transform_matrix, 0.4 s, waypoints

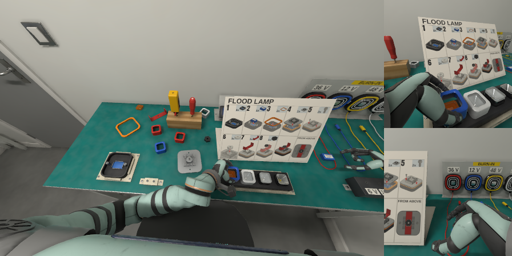R 359 -588 110, 22 66 -72, 95 -31 0, 34, tips 13 7 104, 12 70 105, 5 37 62. L 281 -139 91, -1 -71 -70, -100 0 2, 30, tips 10 -10 104, 11 -68 105, 5 -37 52. Base. Camera 115 2 597, 59 5 -80, 7 -100 -1
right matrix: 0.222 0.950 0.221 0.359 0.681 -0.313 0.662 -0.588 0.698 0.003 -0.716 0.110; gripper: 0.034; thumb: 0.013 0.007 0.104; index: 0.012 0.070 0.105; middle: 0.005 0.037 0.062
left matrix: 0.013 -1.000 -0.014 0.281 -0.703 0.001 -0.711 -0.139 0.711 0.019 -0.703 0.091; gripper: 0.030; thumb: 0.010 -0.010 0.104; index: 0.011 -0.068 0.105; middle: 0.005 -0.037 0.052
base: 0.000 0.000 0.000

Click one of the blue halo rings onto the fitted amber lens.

right matrix: 0.222 0.950 0.221 0.359 0.681 -0.313 0.662 -0.588 0.697 0.003 -0.717 0.111; index: 0.012 0.071 0.105; middle: 0.005 0.037 0.061
left matrix: 0.012 -1.000 -0.014 0.282 -0.703 0.001 -0.711 -0.139 0.711 0.019 -0.703 0.068; gripper: 0.015; thumb: 0.013 -0.041 0.097; index: 0.016 -0.037 0.096
